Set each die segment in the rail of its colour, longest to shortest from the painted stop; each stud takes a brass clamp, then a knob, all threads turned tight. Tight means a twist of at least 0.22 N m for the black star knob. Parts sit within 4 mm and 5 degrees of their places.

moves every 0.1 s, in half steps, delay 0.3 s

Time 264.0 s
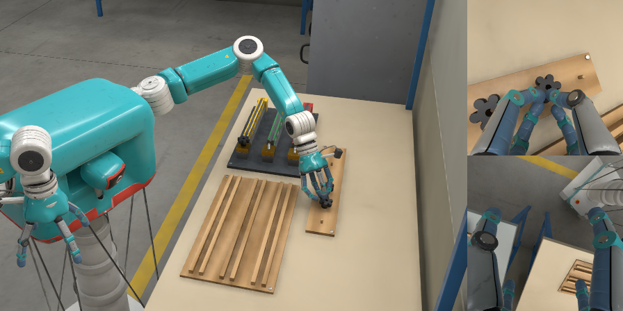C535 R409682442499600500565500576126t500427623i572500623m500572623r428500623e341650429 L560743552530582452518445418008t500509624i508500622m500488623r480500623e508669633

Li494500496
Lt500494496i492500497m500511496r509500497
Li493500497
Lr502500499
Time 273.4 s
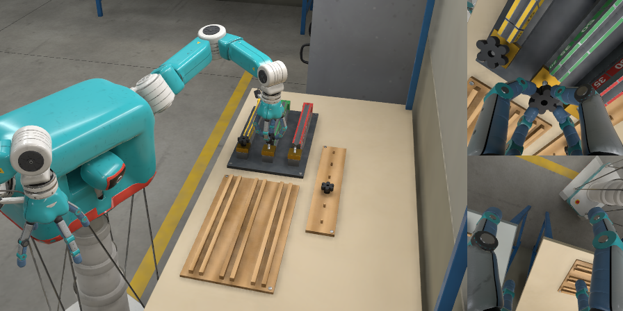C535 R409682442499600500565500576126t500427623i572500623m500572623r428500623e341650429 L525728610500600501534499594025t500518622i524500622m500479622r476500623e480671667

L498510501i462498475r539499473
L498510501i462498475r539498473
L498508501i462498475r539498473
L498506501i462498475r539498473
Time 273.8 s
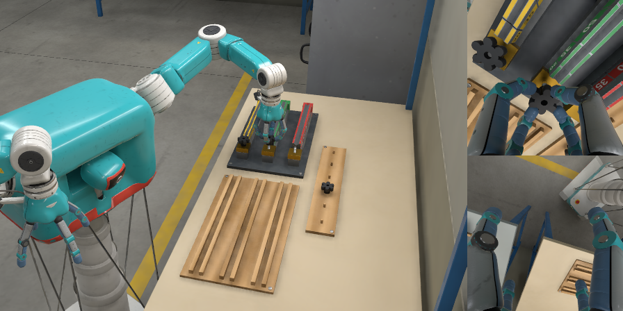C535 R409683442499600500565500576126t500427623i572500623m500572623r428500623e341650429 L525730610500600501534499594025t500518622i524500622m500479622r476500623e480671667

Li462498475r539498473
Li462498475r539498473
Li462498475r539498473
Li462498475r539498473
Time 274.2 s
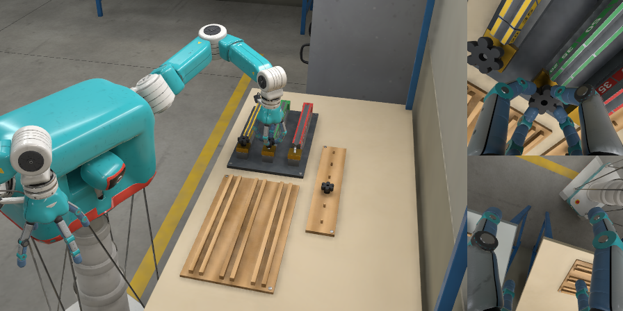C535 R409683442499600500565500576126t500427623i572500623m500572623r428500623e341650429 L525732610500600501534499594025t500518622i524500622m500479622r476500623e480671667

L498498501500502500500i462498475r539498473
L498498501500514500500i462498475r539498473
L497496499500534500500i462498474r539498472
L497494499500564500500i462498474r539498472
L497494499500590500500i462498474r539498472
L497494499502600499500i462498474m499536472r539498472e503504498
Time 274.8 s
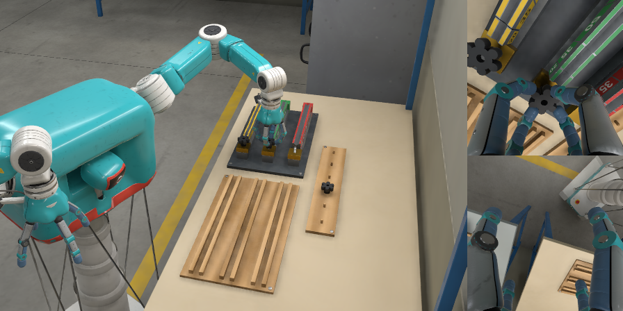C535 R409683442499600500565500576126t500427623i572500623m500572623r428500623e341650429 L525732610500600500541500591025t500518622i524500622m500479622r476500623e480671667

L497494499502602499500i462498474r539498472
L497494499500604500500i462498474r539498472
L496494500500604500500i462498474r539498472
L496494500500604500500i462498475m499536473r539498473e500502500
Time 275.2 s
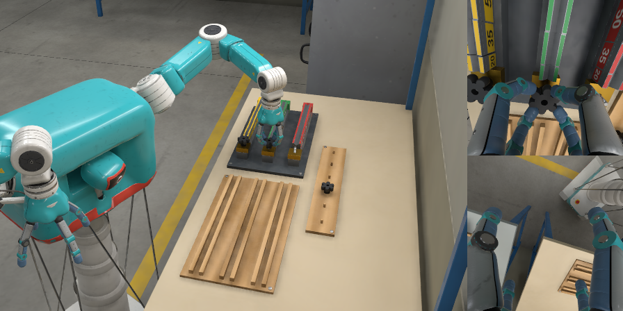C535 R409682442499600500565500576126t500427623i572500623m500572623r428500623e341650429 L525732610500600501589499546025t500518622i524500622m500480622r476500623e481671667

L496494500502604499500i462498475m499536473r539498473
L497494502502604499500t500475484i462498474m499536473r539498473
L497494502500604500500i462498474m499536473r539498473e500504500
L497494502500602500500i462498474m499536473r539498473
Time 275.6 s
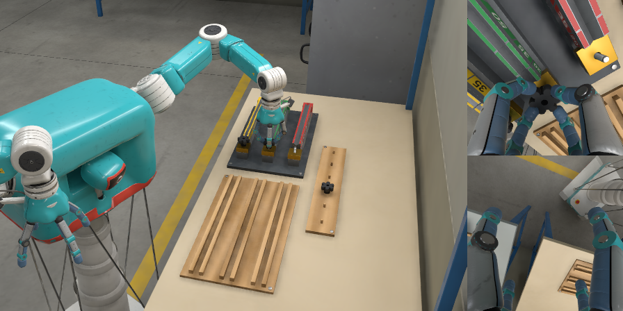C535 R409683442499600500565500576126t500427623i572500623m500572623r428500623e341650429 L525732610500600500596500471025t500518622i524500622m500480622r476500623e481671667

L497494502502602499500i462498474m499536473r539498473
L497494502502604499500i462498474m499536473r539498473e502502499
L498494504500604500500i462498474m499536473r539498473
L498494504500602500500i462498474m499536473r539498473
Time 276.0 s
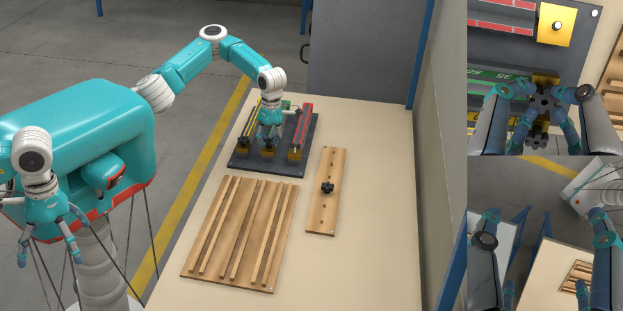C535 R409683442499600500565500576126t500427623i572500623m500572623r428500623e341650429 L525732610500600500548500412025t500518622i524500622m500480622r476500623e481671666

L499494503502604499500i462498474m499536473r539498473e502502499
L499494503502604499500i462498474m499536473r539498473
L499494503500602500500i462498474m499536473r539498473
L499494503500602500500i462498474m499536473r539498473e498506504
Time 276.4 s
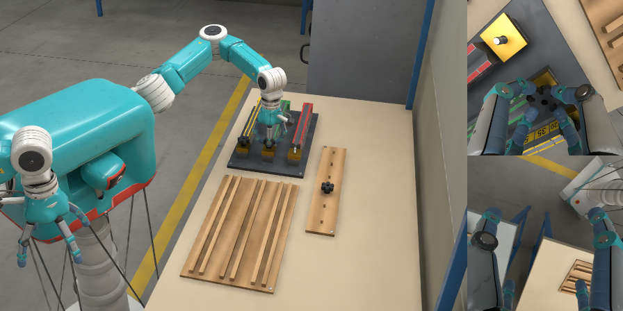C535 R409683442499600500565500576126t500427623i572500623m500572623r428500623e341650429 L525732610500600501472501404025t500518622i524500622m500480622r476500623e481671666

L499494503499604498500i462498474m499536473r539498473
L499494503499604498500i462498474m499536473r539498473
L501494502500602500500i462498474m499536473r539498473
L501492502500602500500i462498474m499536473r539498473
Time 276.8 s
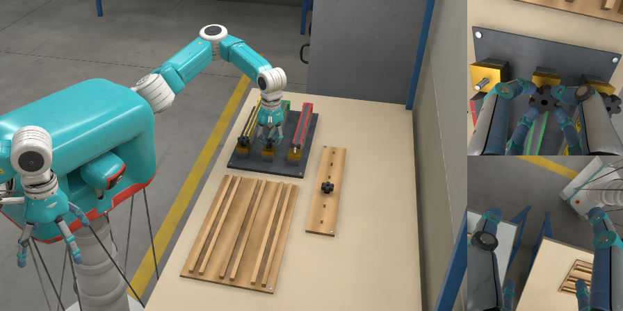C535 R409683442499600500565500576126t500427623i572500623m500572623r428500623e341650429 L525733610500600501413500451025t500518622i524500622m500480622r476500623e481672667

L500492500500602500500i462498474m499536473r539498473e499506503
L500494500500602500500i462498474m499536473r539498473
L500492500500596500500i462498474m499536473r539498473
L500492500500558500500i462498474m499536473r539498473
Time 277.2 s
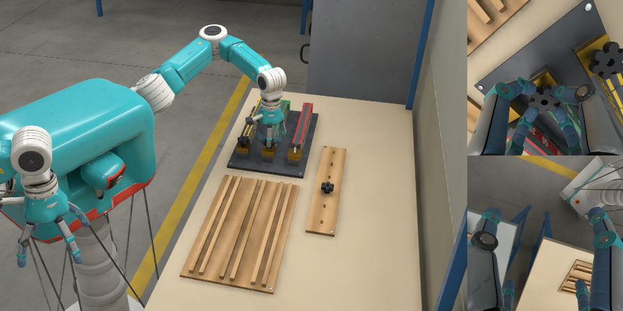C535 R409683442499600500565500576126t500427623i572500623m500572623r428500623e341650429 L525733610500600501404500527025t500518622i524500622m500480622r476500623e481672667

L500492500499520498500i462498474m499536473r539498473
Li462498474m499536473r539498473
L500492500500500500500i462498474m499536473r539498473
Lt500481489i469498482m499529481r532498481
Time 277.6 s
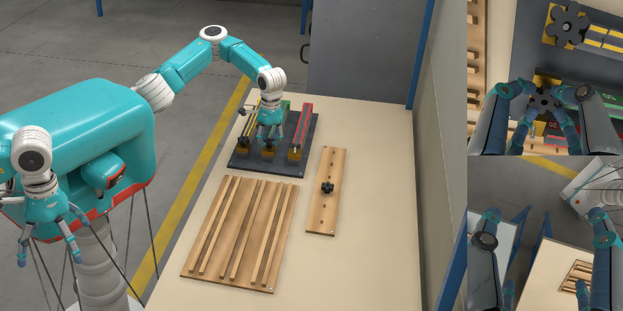C535 R409682442499600500565500576126t500427623i572500623m500572623r428500623e341650429 L525733610500600501432499573025t500518622i524500622m500480622r476500623e481672667

L500492500500496500500t500493497i488499496m500511495r512499496
L500490500500492500500t500501500i501500500m500499500r499500500
L500490500500492500500t500502500i502500500m500498500r498500500
L500490500500488500500t500502500i502500500m500497500r497500500
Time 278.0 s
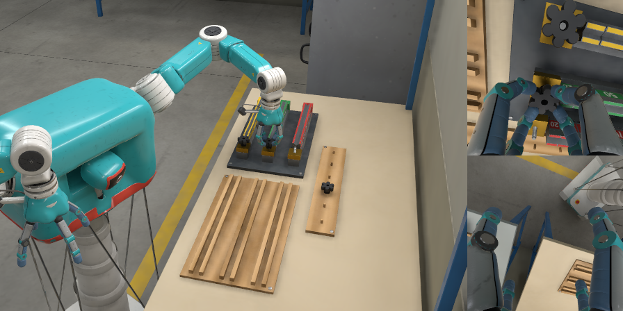C535 R409682442499600500565500576126t500427623i572500623m500572623r428500623e341650429 L525733610500600501432500574025t500518623i524500623m500480622r476500623e481672667

L498492501500478500500t500503499i503500499m500496500r497500499
L498496501500464500500t500508500i505500500m500493501r495500500
L498498501500436500500i503500500r497500500e498506504
L498498501500410500500
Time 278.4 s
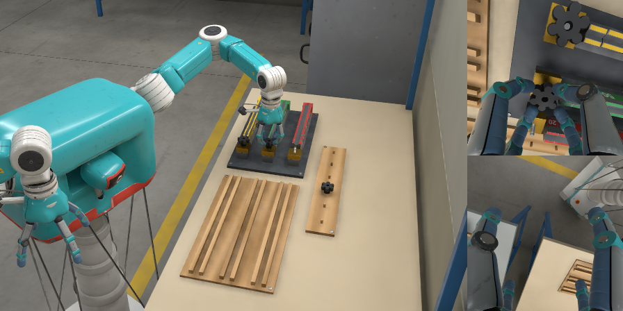C535 R409682442499600500565500576126t500427623i572500623m500572623r428500623e341650429 L525731610500600501426500567031t500522623i527500623m500477622r474500623e481672667

L498498501500398500500t500502500m500497500
L498498501500396500500t500501500
L498498501499396498500m500499500e500504500
L498496501499396498500
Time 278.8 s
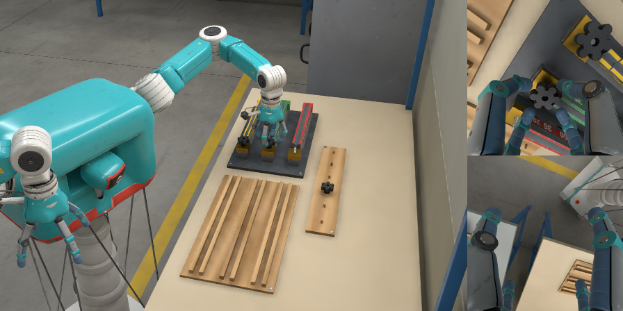C535 R409683442499600500565500576126t500427623i572500623m500572623r428500623e341650429 L525731610500600501402500519044t500529623i530500623m500471623r470500623e481672667

L498496501497396499500
L500498500498396501500
L500498500500396500500e502500499
L498498501500396500500
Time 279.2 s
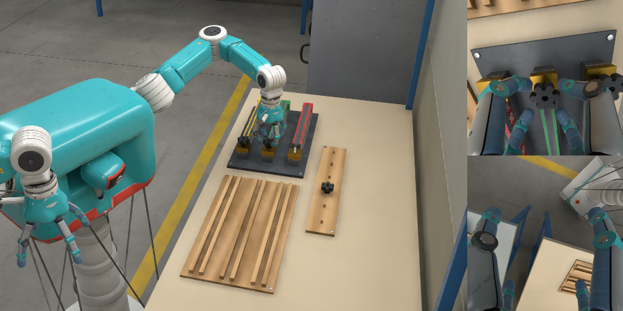C535 R409682442499600500565500576126t500427623i572500623m500572623r428500623e341650429 L525731610501600501417501444046t500530623i530500623m500470623r470500623e480672667

L498498501500396500500
L498498501500396500500e502502499
L500496500500398500500
L500496500499396498500
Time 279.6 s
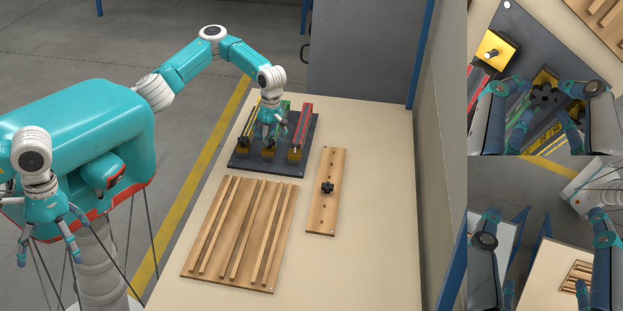C535 R409683442499600500565500576126t500427623i572500623m500572623r428500623e341650429 L525731610500600501482501402047t500530623i530500623m500470623r470500623e481671667

L498498501499396498500
L498498501500396500500e502502499
L498498501500396500500
L500498500500396500500
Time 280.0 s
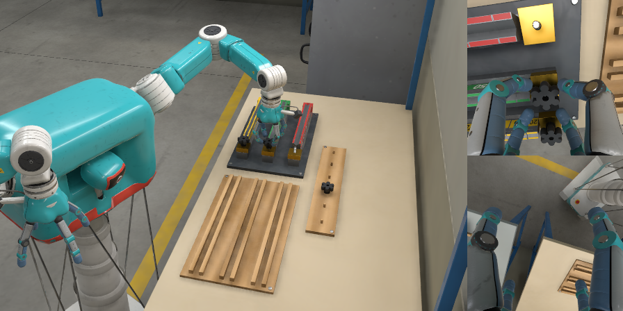C535 R409682442499600500565500576126t500427623i572500623m500572623r428500623e341650429 L525731610501600501558500418047t500530623i530500623m500470623r470500623e480671667

L498498501500396500500
L500496500500398500500e499504503
L500498500500398500500
L500498500499396498500
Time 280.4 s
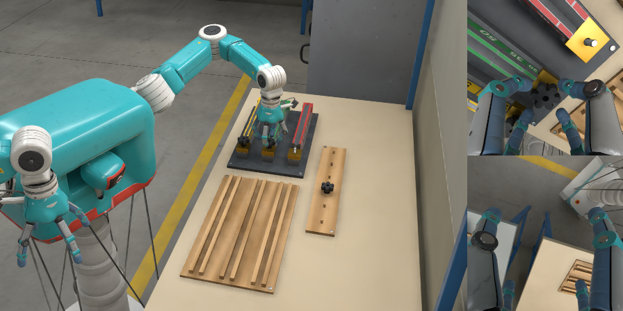C535 R409682442499600500565500576126t500427623i572500623m500572623r428500623e341650429 L525731610500600501599500484047t500530623i530500623m500470623r470500623e481671666

L498498501499396498500
L498498501500396500500
L498498501498396501500e502502499
L500496500498396501500
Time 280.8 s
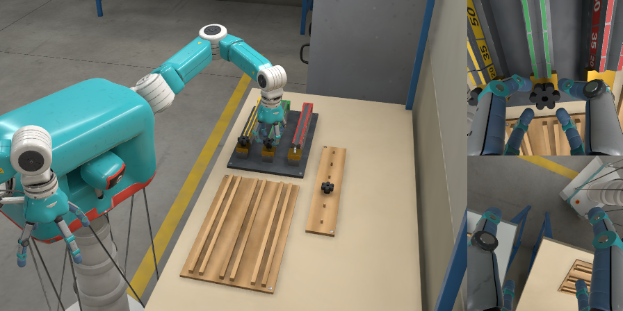C535 R409683442499600500565500576126t500427623i572500623m500572623r428500623e341650429 L525731610501600501581499558047t500530623i530500623m500470623r470500623e480671667

L500496500500396500500
L498500501500400500500
L498502501500424500500e502506499
L498502501500452500500
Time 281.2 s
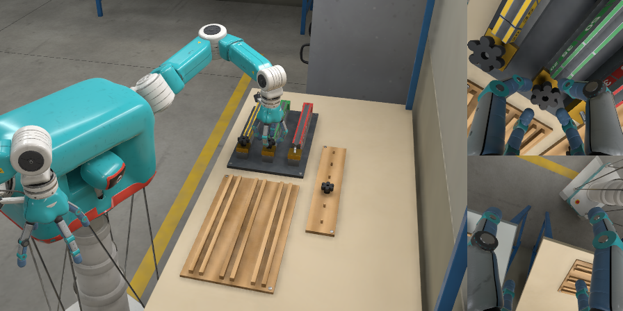C535 R409682442499600500565500576126t500427623i572500623m500572623r428500623e340650429 L525731610500600500515500599047t500530623i530500623m500470623r470500623e481670666

L500500500500478500500
L498500501500494500500
hold
hold
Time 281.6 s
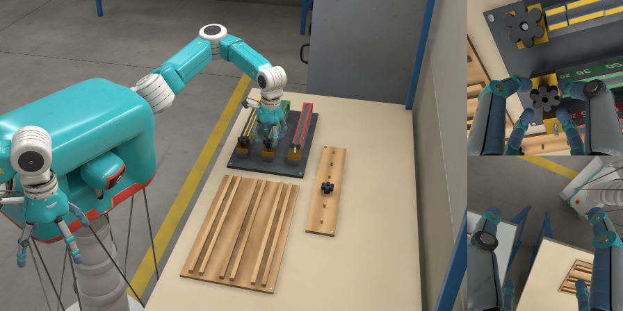C535 R409683442499600500565500576126t500427623i572500623m500572623r428500623e341650429 L525732610500600501466499594047t500530623i530500623m500470623r470500623e481671666

L500498500500504500500t500496500i496500500m500504500r504500500
L500498500500508500500t500495500m500505500r505500500
L500498500500510500500t500495500i495500500m500505500
L500498500500514500500t500495500i495500500m500505500r505500500
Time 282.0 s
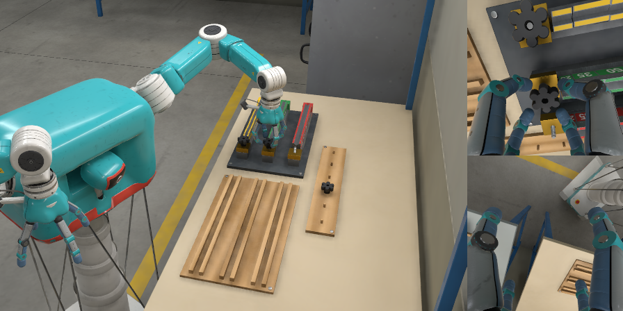C535 R409682442499600500565500576126t500427623i572500623m500572623r428500623e341650429 L525732610500600501466499594045t500529623i529500623m500470623r471500623e481671666

L500498500500536500500t500499500i495500500m500501500r505500500
L498498501500562500500i495500500r505500500
L498498501500584500500t500500499i495500500r505500500
L498498501500598500500t500493497i493500497m500509497r507500497
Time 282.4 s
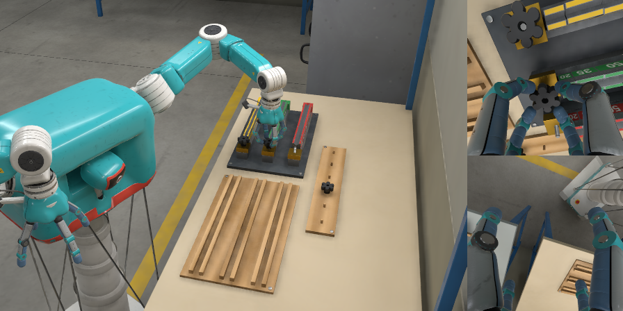C535 R409682442499600500565500576126t500427623i572500623m500572623r428500623e341650429 L525732610500600501482499598038t500525624i524500623m500474624r477500623e481671666

L500498500500602500500t500482492i479500488m500525488r522500488e502504499
L500498500501604502500t500473486i467500477m500536477r534500476
L498498501500604500500t500472484i466500476m500538474r535500474
L498498501500604500500
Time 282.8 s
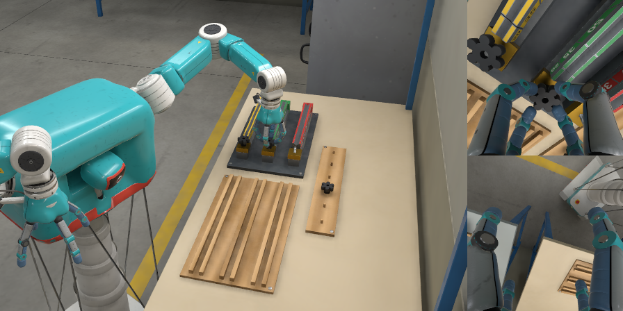C535 R409683442499600500565500576126t500427623i572500623m500572623r428500623e341650429 L525732610500600501549499587035t500524623i520500622m500476623r480500622e481671666

L498498501500604500500i466500475m500536475e499506503
L498498501500604500500
L498498501500604500500
L498498501501604502500
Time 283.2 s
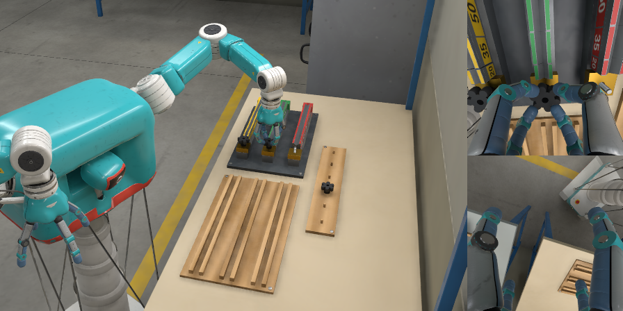C535 R409682442499600500565500576126t500427623i572500623m500572623r428500623e341650429 L525732610500600501597499526032t500522622i519500622m500477622r481500622e481671666

L498498501501604502500e502504499
L498498501498604501500
L498498501498604501500
L498498501500604500500
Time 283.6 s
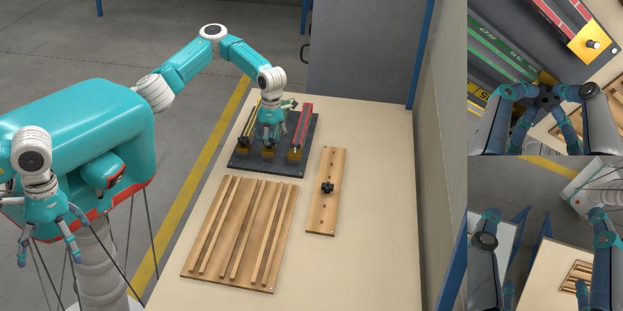C535 R409683442499600500565500576126t500427623i572500623m500572623r428500623e341650429 L525732610500600501586501449031t500522622i519500622m500478622r481500622e481671666

L498498501500604500500
L498498501500604500500m500535477e499508503
L498498501500604500500
L498498501501604502500
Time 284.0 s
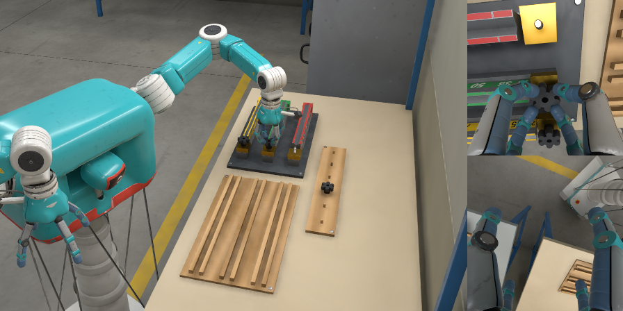C535 R409682442499600500565500576126t500427623i572500623m500572623r428500623e341650429 L525732610500600501525501403031t500522622i519500622m500478622r481500622e481671666

L498498501501604502500
L498498501499604503500
L498498501498604501500e502506499
L498498501500604500500
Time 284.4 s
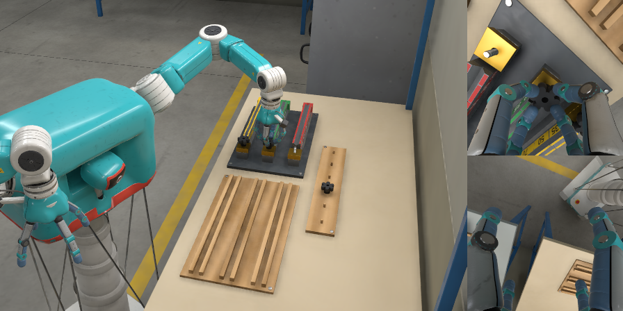C535 R409683442499600500565500576126t500427623i572500623m500572623r428500623e341650429 L525732610500600501448501414031t500522622i519500622m500478622r481500622e481671666

L498500501500604500500t500478487m500535476
L498500501501606502500
L498500501500604500500e502504499
L498500501500604500500
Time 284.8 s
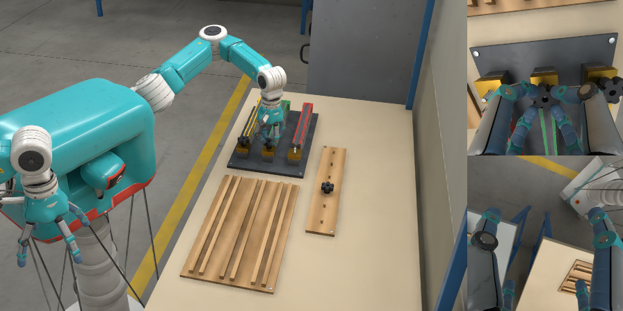C535 R409682442499600500565500576126t500427623i572500623m500572623r428500623e341650429 L525732610500600501403500477027t500519620i519500622m500478622r481500622e481671667

L498500501502604499500
L498500501502598499500
L498500501500560500500e498506504
L498500501500520500500
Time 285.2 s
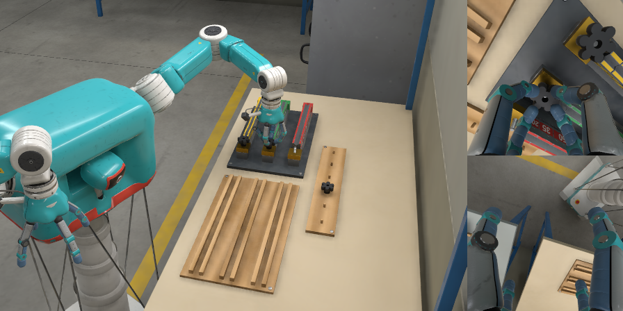C535 R409683442499600500565500576126t500427623i572500623m500572623r428500623e341650429 L525732610500600501415499553027t500519621i519500622m500478622r481500622e481671666

hold
hold
L498498501499496498500t500480488i469500477m500533479r531500477
L498498501499492498500t500492496i484500490m500518491r517500490
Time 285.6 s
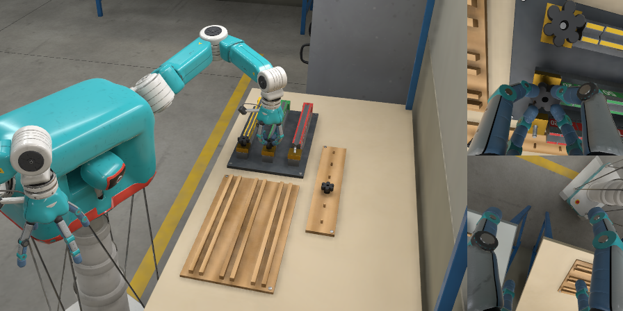C535 R409682442499600500565500576126t500427623i572500623m500572623r428500623e341650429 L525732610500600501433499574027t500519621i519500622m500478622r481500622e481672666

L498496501500490500500t500506501i504500499m500499500r497500499
L498494501500488500500t500511503i511500501m500492502r489500501
L498494501499478498500t500513503i513500502m500491502r487500501
L498496501499464498500t500508502m500491502
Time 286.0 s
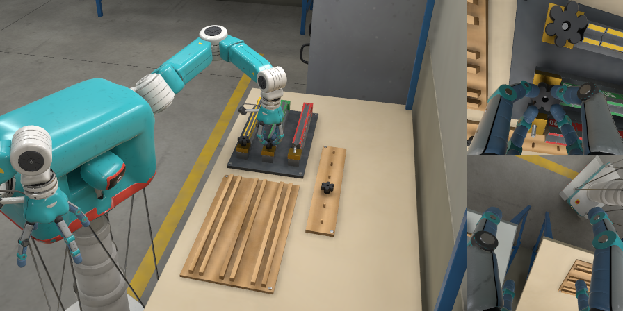C535 R409682442499600500565500576126t500427623i572500623m500572623r428500623e341650429 L525732610500600501429499571028t500519621i519500622m500478622r481500622e481672666

L500496500500436500500i504500500m500496500r495500500
L500496500500410500500i501500500m500499500r499500500
L500496500499400498500e500504500
L498498501499396498500t500499500m500501500
